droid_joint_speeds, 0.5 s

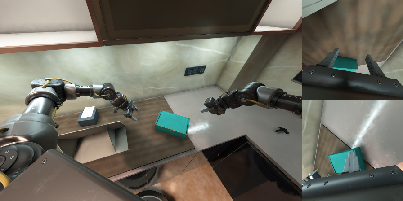R joints 98 22 -118 76 -36 12 -20, 688 -121 197, 28 42 -86, -7 -89 -46, 0. L joints 80 58 -102 103 -43 -8 56, 548 325 113, 33 -33 -88, 92 33 22, 78. Torso joints 862. Base. Head 22 42. Camera 128 31 705, 69 28 -67, 37 -93 0

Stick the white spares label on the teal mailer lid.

[0.00, -0.06, 0.00, 0.09, -0.04, -0.04, 0.01, 1.00, 0.00, 0.46, 0.06, -0.16, -0.14, 0.25, -0.27, 0.29, 0.000, 0.000, 0.000, 0.000, 0.00, 0.00]
